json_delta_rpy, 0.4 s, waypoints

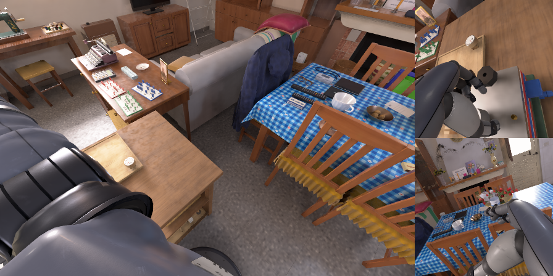R 406 -452 529, 61 63 -48, 78 -59 22, 96, tips 15 -12 123, 21 106 124, 4 106 125, -13 107 122, -28 104 102. L -40 525 131, 0 0 -100, -99 -17 0, 32, tips 15 -11 124, 16 -72 125, 7 -44 74, -10 -40 66, -22 -39 59. Base. Head 35 51. Camera 112 43 748, 52 36 -77, 57 -82 0

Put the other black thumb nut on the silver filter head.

{"right": {"position": {"x": 0.7, "y": -0.3, "z": -0.9}}, "left": {"position": {"x": 20.0, "y": -0.8, "z": 0.0}, "rotation": {"roll": 0.1, "pitch": -0.1, "yaw": 0.1}, "grip": 0.40, "thumb": {"thumb_x": 0.1, "thumb_y": 0.1, "thumb_z": 0.0}, "index": {"index_x": -2.4, "index_y": -15.0, "index_z": 0.1}, "middle": {"middle_x": -0.8, "middle_y": -0.1, "middle_z": -0.3}, "ring": {"ring_x": -0.1, "ring_y": 0.1, "ring_z": -0.4}, "little": {"little_x": 0.2, "little_y": 0.0, "little_z": -0.3}}, "base": {"forward": 0.1, "left": 0.0, "turn_left": 0.0}}
